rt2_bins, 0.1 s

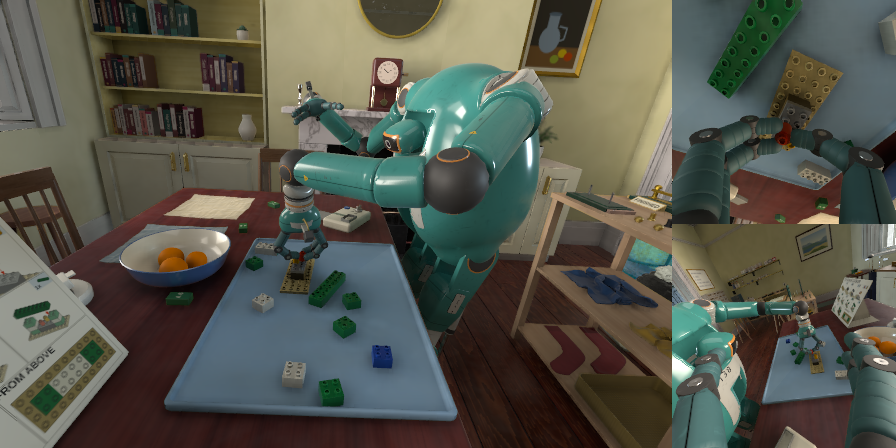R 352 -217 375, 8 99 -11, 95 -11 -28, 126, tips 0 -75 146, 12 74 147, -12 74 147. L 442 161 66, -8 -23 -97, 99 7 -10, 6, tips 0 14 129, 12 -10 131, -12 -9 131. Base. Camera 526 843 427, -22 -90 -37, -98 21 5

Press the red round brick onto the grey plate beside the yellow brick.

0 128 128 128 128 128 128 0 128 128 128 128 128 128 128 128 128 128 128 126 127 130 128 255 128 126 127 128 131 127 128 130 127 128 128 128
